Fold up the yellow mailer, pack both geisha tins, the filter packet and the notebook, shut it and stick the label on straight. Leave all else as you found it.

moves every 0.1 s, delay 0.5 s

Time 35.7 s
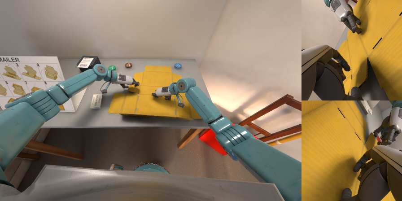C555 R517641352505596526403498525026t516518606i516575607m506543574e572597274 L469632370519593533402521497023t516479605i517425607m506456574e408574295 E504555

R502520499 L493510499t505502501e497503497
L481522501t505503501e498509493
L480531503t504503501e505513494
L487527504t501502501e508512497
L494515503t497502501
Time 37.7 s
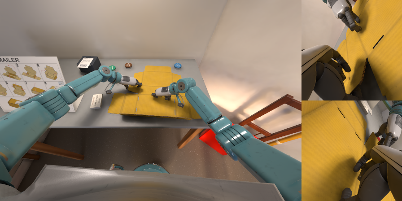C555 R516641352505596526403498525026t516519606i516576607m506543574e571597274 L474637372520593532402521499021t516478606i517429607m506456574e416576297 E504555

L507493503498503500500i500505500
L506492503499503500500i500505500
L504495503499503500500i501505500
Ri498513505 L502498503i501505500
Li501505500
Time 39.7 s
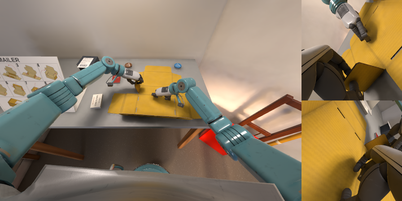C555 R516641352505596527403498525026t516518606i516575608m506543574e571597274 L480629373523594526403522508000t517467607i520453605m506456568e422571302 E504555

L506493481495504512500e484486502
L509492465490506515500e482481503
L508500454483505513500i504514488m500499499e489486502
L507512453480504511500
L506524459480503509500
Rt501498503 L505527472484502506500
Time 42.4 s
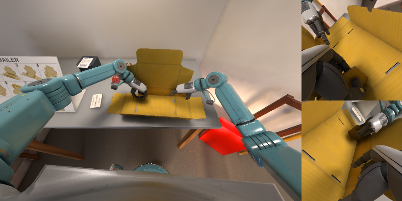C555 R547627345493597522402489518058t516497624i515597626m506543574e595592266 L484634347500600494401500513000t524467606i520452606m506455563e420568302 E504555

R514516524
R504512525
R497506524
R489502518
R481500509
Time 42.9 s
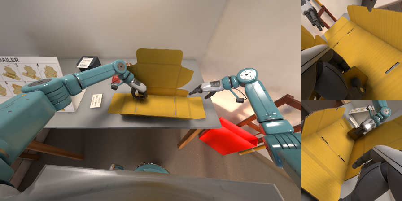C555 R571626346482596519403479513058t515497624i515596625m506543574e600586269 L484634347500600494401500513000t524466606i520452606m506455563e420568302 E504555

R480500493498502499500
R485499475496505499500
R485500464495509498500
R479500462496512497500
R470499466497513496500
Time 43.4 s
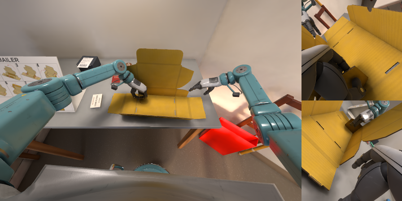C555 R570629356482597518403480513058t515497624i515596625m506543574e593581279 L484634347500600494401500513000t524466606i520452606m506455563e420568302 E504555

R462498474498514496500
R457498485498514496500
R454498497497515496500i501501500
R455499509497514497500
R461498519497514497500i502505499
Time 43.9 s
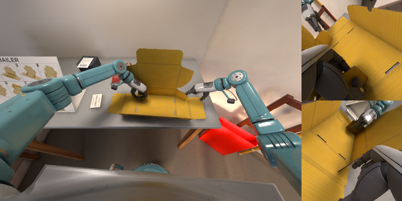C555 R560629341489598515405485528057t515497624i515596625m506543574e600593260 L484634347500600494401500513000t524466606i520452606m506455563e420568302 E504555

R480498512499507497500
R504499492503495499500
R522501478506486501500i500503499
R530503475506483503500e530498471
R531503477506483503500i499500500
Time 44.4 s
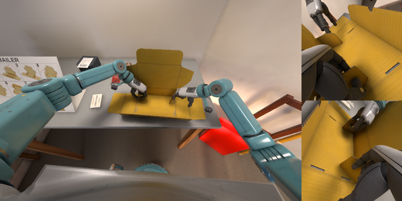C555 R539627338501599512415494553057t515497624i515594626m506543574e590598262 L484634347500600494401500514000t524466606i520452606m506455563e420568302 E504555

R532504478506484503500i499498501
R526503484505487502500
R513502493
hold
R500501501
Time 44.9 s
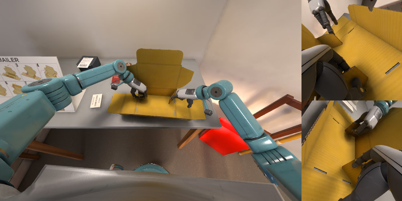C555 R545627331498598519409490539059t515497624i516598625m506543574e600597252 L484634347500600494401500513000t524466606i520452606m506455563e420568302 E504555

hold
hold
hold
R500500500
hold
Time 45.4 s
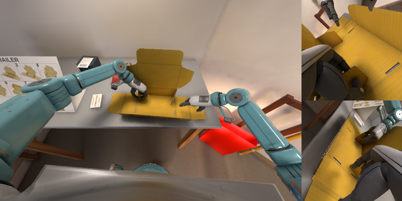C555 R553628326493597524404486525057t515497624i515596626m506543574e606594246 L484634347500600494401500513000t524466606i520452606m506455563e420568302 E504555

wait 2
R517502486502496501500 L498513499
R534504471503493501500 L498515499
R540505465504492501500
R534505467503492502500
R520504470
R505503474500498500500
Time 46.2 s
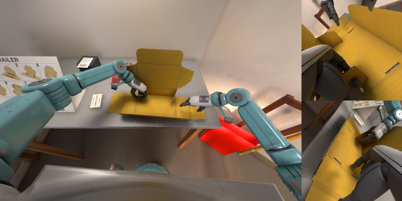C555 R553627325492597524404486524057t515497624i515596626m506543574e608593243 L484634346500600494401501513000t524466606i520452606m506455563e420568302 E504555

R492503479
R484503484
R479504495
R479503508
R488496524500501499500
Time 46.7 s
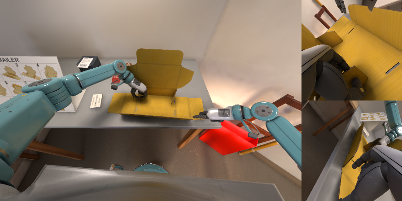C555 R569629307487595528402483513057t515497624i515596626m506543574e618585225 L484634347500600494401501513000t524466606i520452606m506455562e420568302 E504555

R496488536499501498500
R492485540499501498500
R481486538499501497500
R469489529500501497500i499501499
R461493519500501497500i499502499e475513530
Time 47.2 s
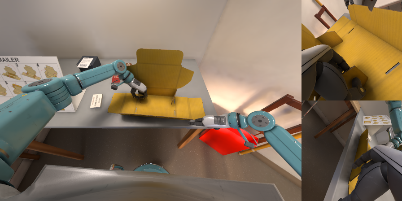C555 R560630304488595528402484512057t515497624i515596626m506543574e616588227 L484634347500600494401501513000t524466606i520452606m506455562e420568302 E504555

R457498506500501497500
R457503495499501498500i499503499
R464507485499501498500i500503499
R476507483t500502500i500498500
R499501499500500499500t501506499i501491495
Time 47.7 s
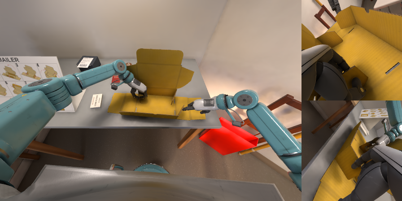C555 R551623321493596527402489514056t515497624i515594626m506543574e607593247 L484634347500600494401501513000t524466606i520452606m506455562e420568302 E504555

R521495517t501510495i501486488
R537493522499500501500t500511488i501486483
R542496516498499502500t500512483i501489487
R543501511495498503500t500510486i500497493 L498515499
R541505510493498505500t500505492i500497498
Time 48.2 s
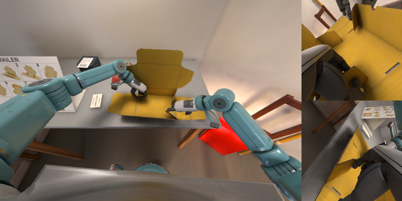C555 R533625316497596527401493515056t515498625i515595625m506543574e600598249 L484634347500600494401501513000t524466606i520452606m506455562e420568302 E504555

R538507511492498506500t500504497
R535510512492498507500t500501500i501496499
R531512512492498506500t500502500i500499500
R526515513492499506500
R521518513492499505500
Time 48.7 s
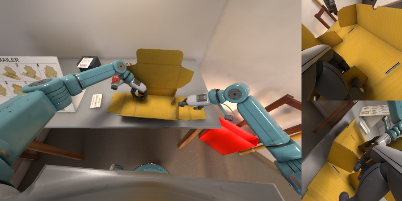C555 R553623324494597522401490514030t516516608i516577608m506543574e609591250 L484634347500600494401501513000t524466606i520452606m506455562e420568302 E504555

R516521511494499504500
R509524506497500502500
R503525503
R500517501499500499500
hold
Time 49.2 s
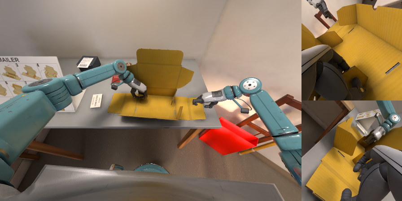C555 R569629329481598508403480513026t516518607i516574607m506543574e607588257 L484634347500600494401501513000t524466606i520452606m506455562e420568302 E504555

hold
R500501502500500500500
hold
hold
hold
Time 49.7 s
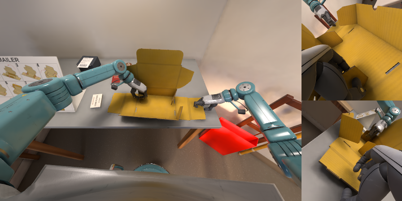C555 R572638331478597503403478513026t516519607i516575607m506543574e604589260 L484634347500600494401501513000t524466606i520452606m506455562e420568302 E504555

hold
R500503502500501503500 L498516499
R499504502501502505500
R494504503500502504500
R489502504500501502500
R487500505
R488499504500501500500
R492493505500501499500t501500500
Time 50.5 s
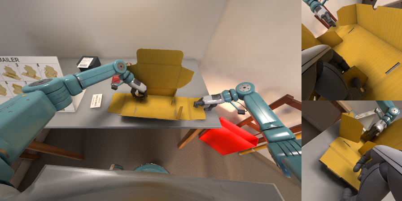C555 R572639331474597504404474514026t516519607i516575607m506543574e603590260 L484634347500600494401501513000t524466606i520452606m506455562e420568302 E504555

R495485504499500497500
R493474504499500495500
R488466503499500495500
R481462504499500496500
R475461504499500497500t499500499
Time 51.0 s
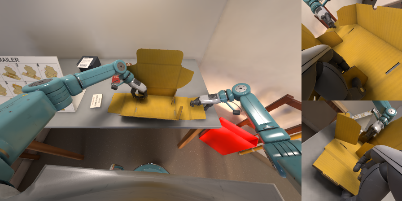C555 R566638332473596505405473516026t516519607i516575607m506543574e602591260 L484634347500600494401501513000t524466606i520452606m506455562e420568302 E504555

R468463505
R462467505
R456473506
R453480507
R450488507
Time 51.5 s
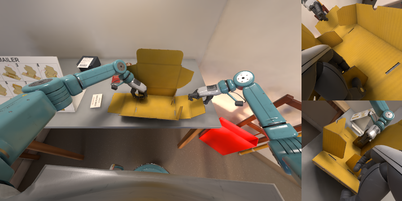C555 R557618333482598504403482516026t517518607i516575607m506543574e604587263 L484634347500600494401501513000t524466606i520452606m506455562e420569302 E504555

R455492507500502501500t500501500
R484488506500513501500
R516484504499525501500t501501500
R535489499497530502500
R539497494495531504500
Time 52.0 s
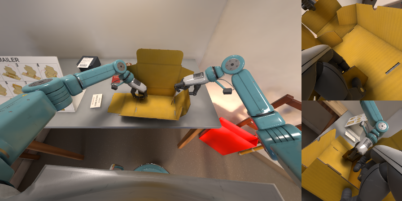C555 R535606336482598503403481516026t516518606i516575607m506543574e595586273 L484634347500600494401500513000t524466606i520452606m506455562e420569302 E504555

R540503490494531506500t500499500
R541507488493530507500e521508457
R541509487492530507500e517507457
R540509486493530507500e515505457
R537510485494530507500e511504456
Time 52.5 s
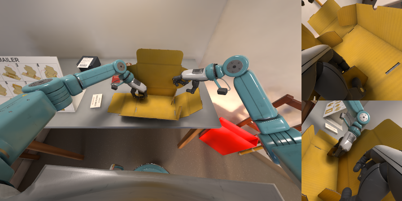C555 R541601335481598507419480555025t517519606i516575607m506543574e602588264 L484634347500600494401501513000t524466606i520452605m506455562e420568302 E504555

R534511484494530508500e505506456
R529512483496530509500e497510455
R526514482497530509500e488514455
R524515482498530510500
R521515483499528509500
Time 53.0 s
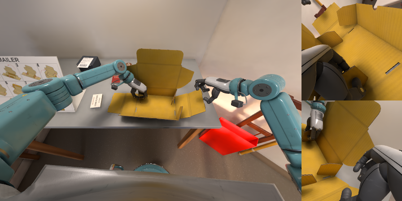C555 R562604327472596509464481591026t517518606i516575607m506543574e611591241 L484634347500600494401501513000t524466606i520452605m506455562e420569302 E504555

R513510489499517505500
R504505497499506502500
R500502502
hold
hold
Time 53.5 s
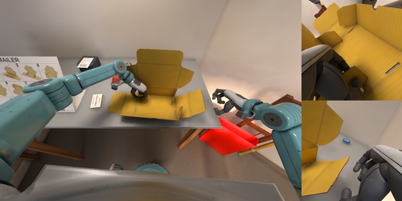C555 R577611317464590524523483596026t517518606i516575607m506543574e604598217 L484634347500600494401501513000t524466606i520452605m506455562e420569302 E504555

hold
hold
R499502503
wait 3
Rt500500501i500502502m500500501
Rt502496508i500508510m499501511
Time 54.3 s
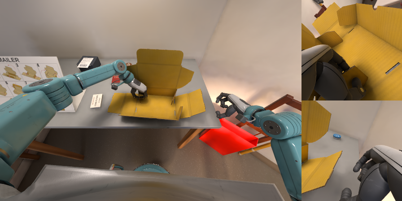C555 R577611316463590524525484596026t517518606i516575607m506543574e602599215 L484634347500600494401501513000t524466606i520452605m506455562e420569302 E504555

Rt501487516i501519517m498512533
Rt498476516i503524514m498539547
Rt497475509i504519507m499559539
Rt499482502i504509501m500553519
Rt499491499i503504500m500526503
Ri502503499m500511499
hold
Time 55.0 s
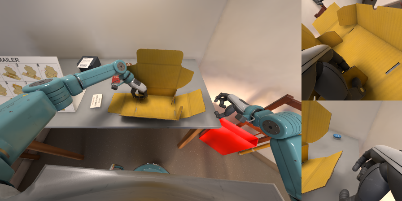C555 R577611317463590524525484596042t518511618i516589622m505547596e602600216 L484634347500600494401501513000t524466606i520452605m506455562e420569302 E504555

hold
Ri500501500
hold
hold
hold
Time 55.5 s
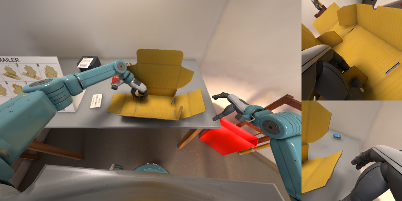C555 R577611317463590524525484596096t515488623i521605624m504604625e602600216 L484634347500600494401501513000t524466606i520452605m506455562e420569302 E504555

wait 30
R493508497502507499500t500502501i500498501m500498500
R487514491504515498500t500505501i500495501m500497500
R484517488505518498500t500507502m500499501
R484518489505517498500t500511503i499493502m500498501
R483520494504513499500t500504500i500500499m500495500
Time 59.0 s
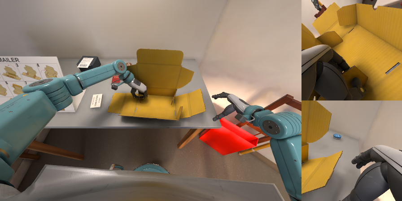C555 R577611317463590524525484596096t515488623i522606624m504606625e602600216 L484634347500600494401501513000t524466606i520452605m506455562e420569302 E504555

R482521499502508499500t500502500m500496500e466505487
R480513503502504499500m500496500e484503496
R478501504503502498500t500500499m500496500e492502501
R473495503505503497500i500504498e489502500
R469494501507504496500i500504498e484501496
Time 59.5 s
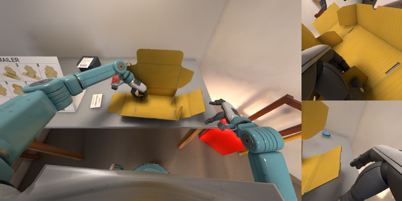C555 R570619312474588539548476585089t515496625i521596627m504604626e577608203 L484634347500600494401501513000t524466606i520452605m506455562e420569302 E504555

R467495496508505493500t500505501i500504499e479499489
R467497492508505491500t500512501i500499500m500496500e479497487
R466500497505503490500t501518501i500495501m500494500e483501499
R466503506501501490500t500514501m500495500e488507516
R469503513497500489500t500490499i501506497m500502500e490510529
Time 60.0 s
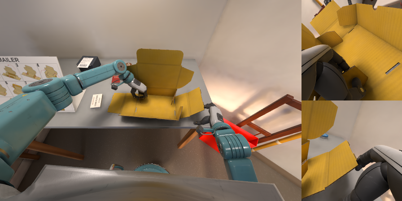C555 R558621312481586548553468578084t515498624i521595627m504597625e569609202 L484634347500600494401501513000t524466606i520452605m506455562e420569302 E504555

R474502515494500489500i501509496e490510535
R480500516491499490500t502483498i501511495m500504500e492509540
R486498518489499491500t506488499i501506496e493508542
R493497519490499493500t504494499i501502497e497505541
R497498518491499495500i501499499e501502539 L499513498
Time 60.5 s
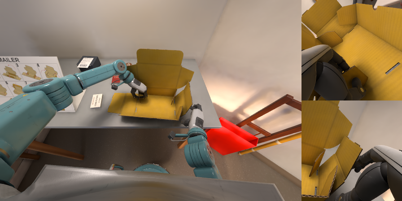C555 R541620312498583556551453572062t515514626i520589628m504591625e560611205 L484634347500600494401501513000t524466606i520452605m506455562e420569302 E504555

R498498517491499496500t503500500e500500535
R499498516491499496500t503503501i501498502e497499531
R499499511t502504501i501497502e497499519
Rt502506501i501497502
R500502502499499500500t501506501i501497502
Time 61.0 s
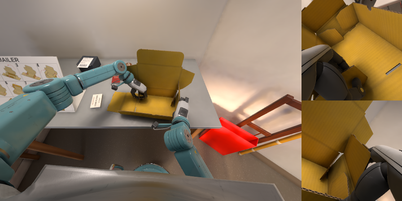C555 R534619319512590543543456579090t515492623i521600622m504596625e557614226 L484635347499600494401500513000t524467606i520452605m506455562e420569302 E504555

R500502502t501507501i501497502
Rt501507501i501496502
Rt501508501i502495501
Rt501508501
R499502502498500500500t501509501i502494501 L499511498498501501500
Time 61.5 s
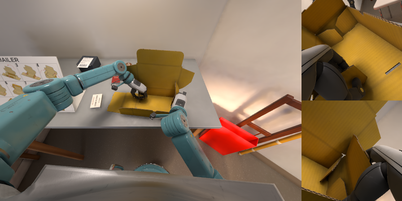C555 R533618323516592535540462583090t516493623i521598624m504596625e557614234 L484635347500600494401500513000t524467606i520452605m506455562e420569302 E504555

R497502502496500497500e500499509 L499508500496501501500
R496502502495499495500t501509502i502493502 L500505502494500501500
R495503503494498494500t501509502e501498515 L500503504494500500500
R495503502493498494500i501494501e500497516 L501501503495500500500
R496504502492498492500e497497515
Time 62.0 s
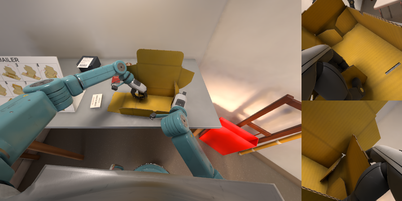C555 R533618323517592534540462583088t516495624i521599625m504596625e556614234 L484635347500600494401501513000t524467606i520452606m506455562e421569302 E504555

R495504503490497491500i501493501
R495505503488495491500t501504500
R496506504488493491500t501503500
R499507504489493492500t501502500i503493501
R500507503490494495500i504494501
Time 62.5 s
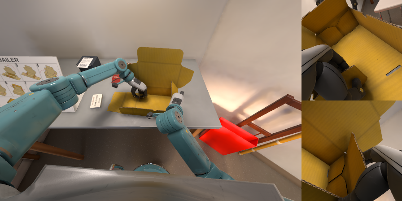C555 R532618323526593527535465587082t515500625i521597626m504596625e556612241 L484635348499599487401501512000t523467607i520453606m506455563e425568303 E504555

Rt500502500
R501506501496498500500t499501500i504496500 L500503499
hold
Ri504497500
Rt499501500
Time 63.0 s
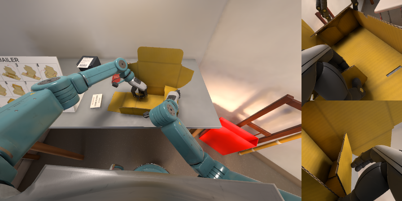C555 R531619324539591515523475594080t516500625i519594626m504596625e553611248 L484635348499599487401501512000t523467607i520453606m506455563e426568303 E504555

Rt498500500i503498501
hold
R498505500
R495507500i502499501e501499505
R492508500497500501500t500499500i502499500e501498508
